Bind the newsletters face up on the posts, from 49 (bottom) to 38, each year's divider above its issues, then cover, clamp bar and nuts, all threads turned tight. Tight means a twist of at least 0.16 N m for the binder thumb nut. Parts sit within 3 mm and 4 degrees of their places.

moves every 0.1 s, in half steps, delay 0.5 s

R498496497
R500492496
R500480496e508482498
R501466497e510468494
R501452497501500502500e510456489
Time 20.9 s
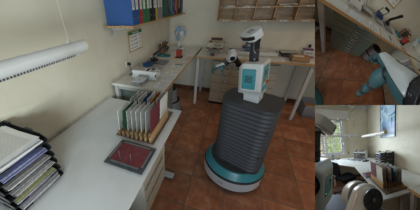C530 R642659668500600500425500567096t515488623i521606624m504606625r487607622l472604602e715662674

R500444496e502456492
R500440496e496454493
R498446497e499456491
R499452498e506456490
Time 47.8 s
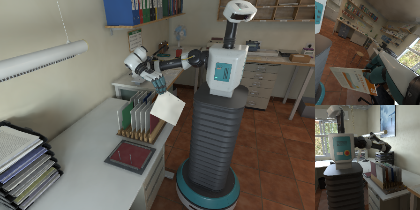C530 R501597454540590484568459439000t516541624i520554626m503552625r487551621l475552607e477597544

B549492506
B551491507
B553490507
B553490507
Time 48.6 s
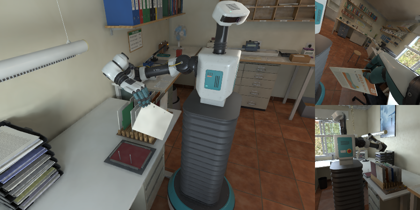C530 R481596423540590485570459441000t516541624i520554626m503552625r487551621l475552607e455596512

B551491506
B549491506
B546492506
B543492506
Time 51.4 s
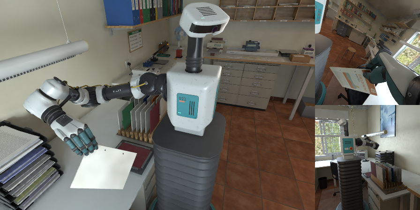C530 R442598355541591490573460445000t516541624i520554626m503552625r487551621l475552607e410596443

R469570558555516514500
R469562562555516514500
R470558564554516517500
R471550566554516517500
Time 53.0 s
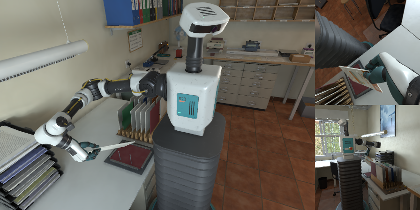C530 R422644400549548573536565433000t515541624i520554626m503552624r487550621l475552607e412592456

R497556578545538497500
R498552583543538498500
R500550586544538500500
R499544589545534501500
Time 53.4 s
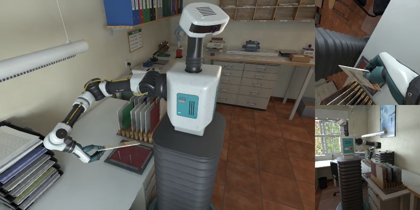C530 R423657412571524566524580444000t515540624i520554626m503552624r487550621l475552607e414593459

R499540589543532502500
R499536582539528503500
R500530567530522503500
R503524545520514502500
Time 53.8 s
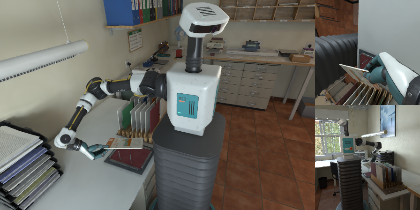C530 R423668427587505548514593465000t515540624i520554626m503552624r487550621l475552607e415594463

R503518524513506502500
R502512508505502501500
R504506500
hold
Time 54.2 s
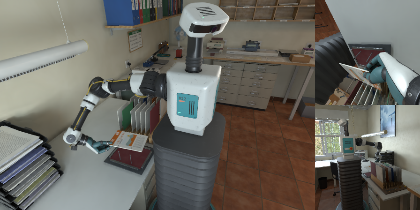C530 R422676443596495528508599490000t515540624i520554626m503552624r487550621l475552607e417594466

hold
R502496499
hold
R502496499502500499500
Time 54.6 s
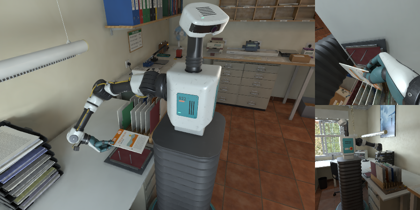C530 R422680447597495523506600497000t515540624i520554626m503552624r487550621l475552607e420599469

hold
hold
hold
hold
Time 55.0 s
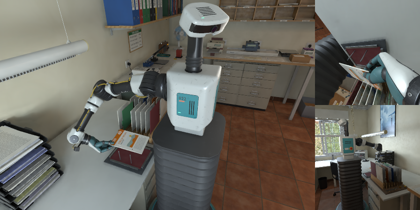C530 R422681447597495523506600497000t515540624i520554626m503552624r487550621l475552607e420600469

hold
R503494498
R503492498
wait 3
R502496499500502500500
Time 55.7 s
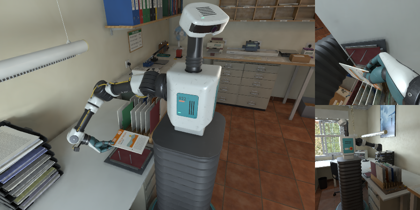C530 R422681447597495523506600497000t515540624i520554626m503552624r487550621l475552607e421601469

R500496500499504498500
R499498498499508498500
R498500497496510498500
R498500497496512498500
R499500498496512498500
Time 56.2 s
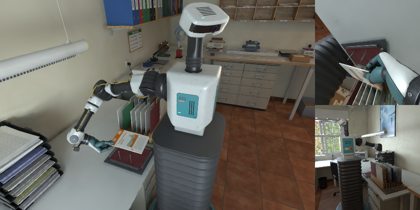C530 R422681447597494523506600497000t515540624i520554626m503552624r487550621l475552607e420600469

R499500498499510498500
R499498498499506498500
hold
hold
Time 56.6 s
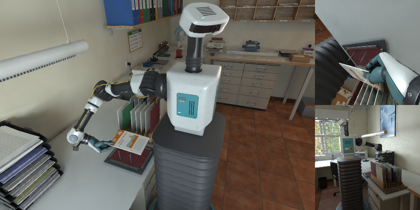C530 R422681447598494519507600496000t515540624i520554626m503552624r487550621l475552607e421601470

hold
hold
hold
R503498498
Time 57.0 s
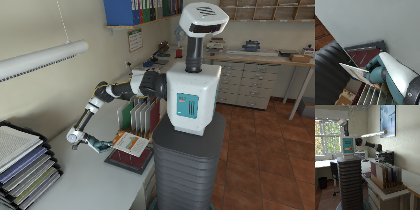C530 R421682447599493512508599493000t515540624i520554626m503552624r487550621l475552607e422603470

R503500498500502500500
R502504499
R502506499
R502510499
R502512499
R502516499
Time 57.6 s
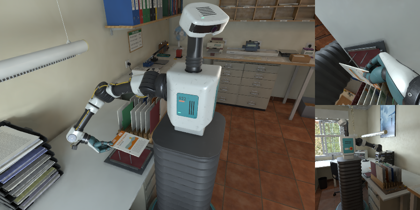C530 R421682446599493512508599493000t515540624i520554626m503552624r487550621l475552607e422603470

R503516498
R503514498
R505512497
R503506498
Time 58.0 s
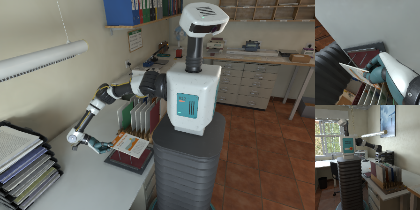C530 R421684446599493511508599493000t515540624i520554626m503552624r487550621l475552607e423606470

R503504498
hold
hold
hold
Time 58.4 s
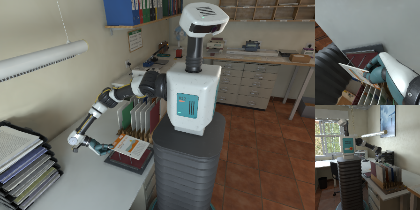C530 R421688446599493511508599493000t515540624i520554626m503552624r487551621l475552607e426612469

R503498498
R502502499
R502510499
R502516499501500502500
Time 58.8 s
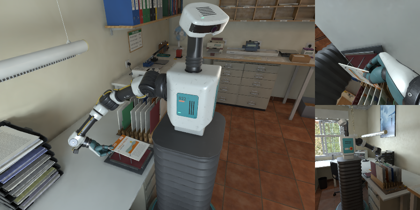C530 R421690446599493511508599493000t515540624i520554626m503552624r487551621l475552607e427615468

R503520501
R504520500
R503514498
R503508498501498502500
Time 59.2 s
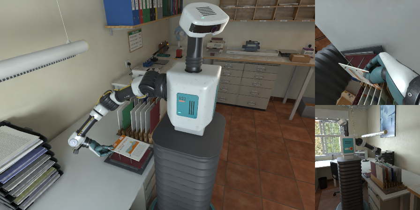C530 R421691446599493511508599493000t515540624i521554626m503552624r487551621l475552607e427616468

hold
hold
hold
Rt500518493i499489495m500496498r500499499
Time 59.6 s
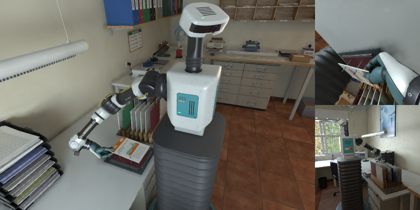C530 R420695447599494511507600493000t515540624i521554626m503552624r487551621l475552607e429621465

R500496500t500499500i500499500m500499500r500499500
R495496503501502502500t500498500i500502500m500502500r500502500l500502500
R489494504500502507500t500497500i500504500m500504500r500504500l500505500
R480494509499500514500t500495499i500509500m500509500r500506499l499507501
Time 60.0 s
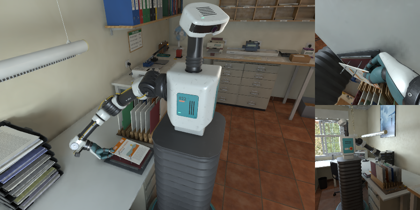C530 R421696446599495512506600493000t515540624i521554626m504552624r487551621l475552607e430622464

R472492512499500522500t500495499i501506500m500510500r500510500l498507502
R469490514498500524500t500497500m501509501r500508501l498506502
R468486512497500527500r500504501
R472480507495498526500m501500501
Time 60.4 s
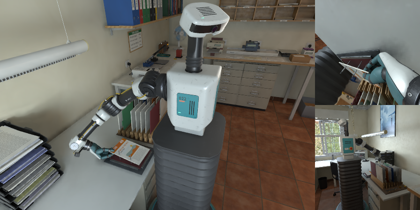C530 R420696447599495512505600493002t515537625i520554626m503552625r487551621l475553607e430622464

R478476499494496525500t500501500m500498500l500501500
R494474478487488517500m500497500l500501500
R510474454480478509500
R529476427470464501500
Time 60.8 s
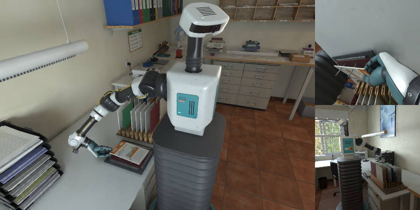C530 R415696449599508512493599492015t515532624i521562626m504563625r487561621l473561609e427615468

R543476407464454498500
R550474396459448497500
R552468395455446499500
R552462395454444501500
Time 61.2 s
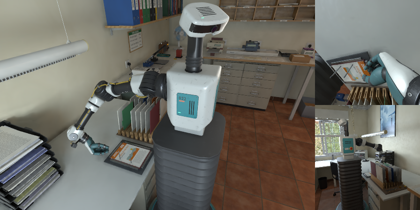C530 R410694449596524514478597487014t515532624i521561626m504562625r487561622l473563609e421600470

R548458400455444503500
R545454404456444505500
R545452406455446506500
R544446409454446509500
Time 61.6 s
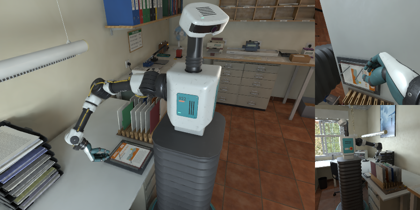C530 R417690434589529535486590460014t515533624i521561626m504561625r487561622l472563609e418597468

R542444415455446510500
R537440418452448510500
R531438423451448508500
R523438428451450503500
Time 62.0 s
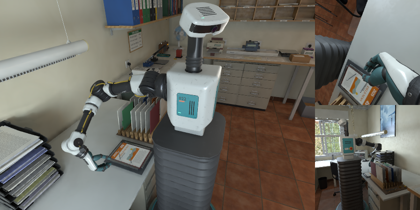C530 R425683415570545555506574433014t515533624i521561626m504561625r487561622l472563609e418600465

R518440432451450499500
R513442432450450497500
R510440434448450498500
R510438438449450500500
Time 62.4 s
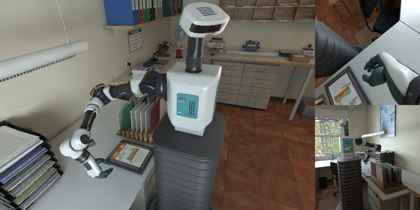C530 R432674398545567559530551419014t515533624i521561626m504561625r487561622l472563609e418604462

R511438440449450500500
R514434441447448501500
R513432444448450503500
R514432445449450504500
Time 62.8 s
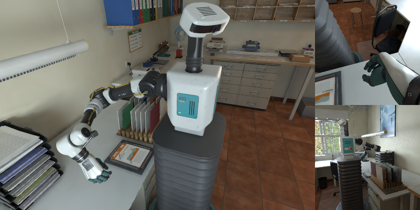C530 R434663383525586545557524422014t515533624i521561626m504561625r487561622l472563609e418608458

R515432447448452507500
R517428450448452507500
R517424455447452508500
R519424457448450510500
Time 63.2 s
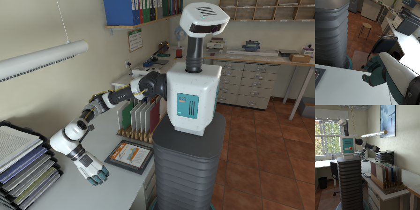C530 R435651370513597518581500442014t515533624i521561626m504561625r487561622l472563609e418611451

R520426458449452512500
R521430464453458511500
R520438472459464510500
R517454481469472507500
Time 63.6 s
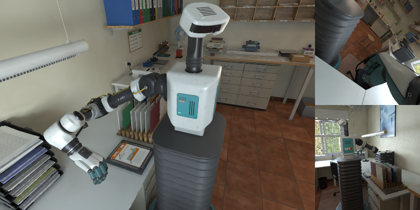C530 R438638359508599487596489474014t515533624i521561626m504561625r487561622l472563609e417614444

R511468487480482505500
R506482494489492502500
hold
hold
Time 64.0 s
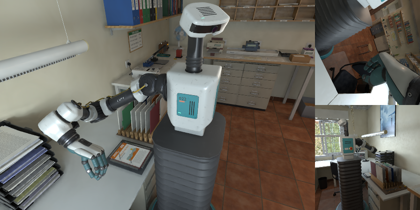C530 R441623350510589456599494510014t515533624i521561626m504561625r487561622l472563609e417614436

hold
hold
hold
R502500499
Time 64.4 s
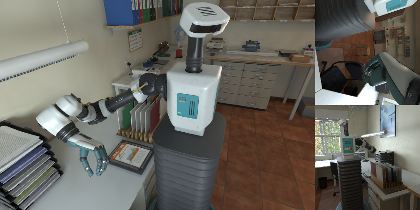C530 R443616346514582444597500524014t515533624i521561626m504561625r487561622l472563609e416614432

hold
hold
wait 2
B494501496
B485502490
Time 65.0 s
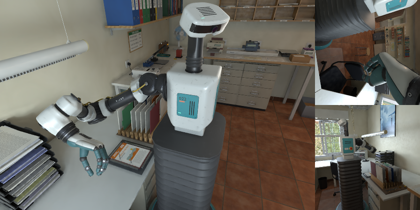C530 R443617347514582444597500524014t515533624i521561626m504561625r487561622l472563609e416614432

B474503483
B463505476
B453506470
B445508466
B438509461
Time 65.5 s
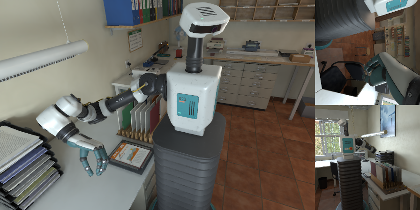C530 R443617347514582444597499523014t515533624i521561626m504561625r487561622l472563609e417614434

B435510458
B431510455
B430511455
B433510457
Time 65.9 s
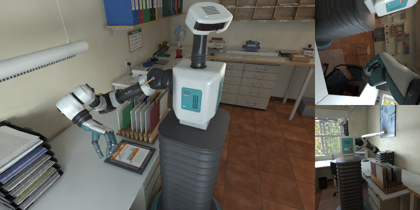C530 R447617370509582443599500516014t515533624i521561626m504561625r487561622l472563609e425613455

B436510459
B441509461
B447508465
B456506471
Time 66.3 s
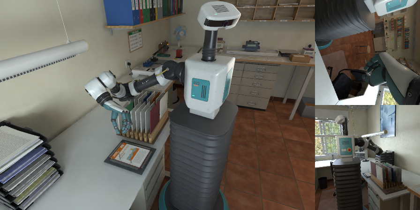C530 R456617404502582442600500504014t515533624i521561626m504561625r487561622l472563609e445614490

B465505478
B476503484
B486501491
B494499496
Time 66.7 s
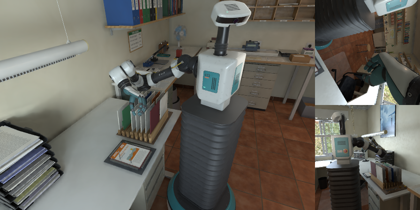C530 R470616437495582442600500492014t515533624i521561626m504561625r487561622l472563609e469614523

B494496495
B487491489
B479485483
B472481478
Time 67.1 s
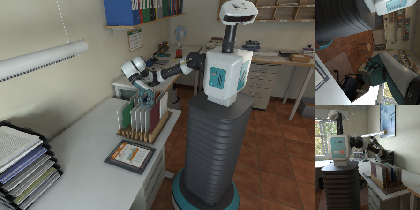C530 R478616452492582443599500486014t515533624i521561626m504561625r487561622l472563609e484614540

B467478474
B463476472
B463475471
B462475470
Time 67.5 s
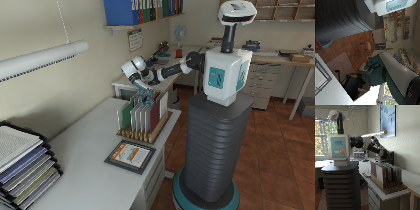C530 R477617457491582444599499484014t515533624i521561626m504561625r487561622l472563609e487614547

B465476471
B467478474
B473482478
B479486483
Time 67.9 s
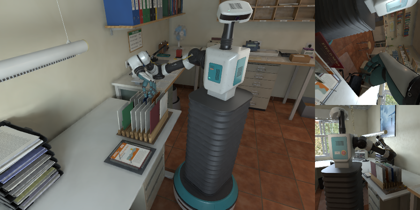C530 R480617485486582444597500476014t515533624i521561626m504561625r487561622l472563609e495613570

B486491489
hold
hold
hold
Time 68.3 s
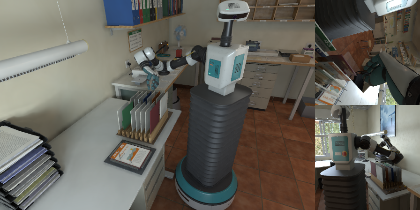C530 R483617510482582445595500468014t515533624i521561626m504561625r487561622l472563609e505614594

hold
hold
hold
hold
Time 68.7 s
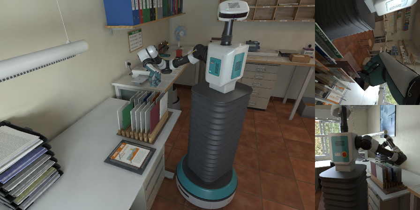C530 R486616519480582446594500466014t515533624i521561626m504561625r487561622l472563609e511614604

hold
hold
hold
hold
